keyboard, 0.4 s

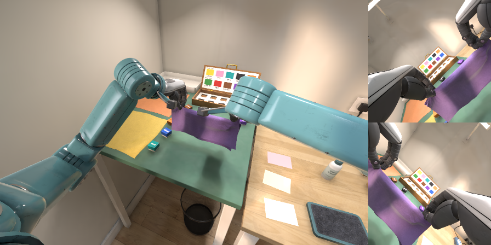R 153 299 409, 10 95 29, 31 -31 90, 0, tips 17 48 120, 22 53 125, 5 52 124. L -16 298 479, 15 95 27, -46 31 -83, 0, tips 16 -49 124, 20 -63 125, 4 -57 125. Base. Head 32 37. Camera 465, 0 61 80, 100 0 0

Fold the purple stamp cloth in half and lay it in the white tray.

R> a1 w1
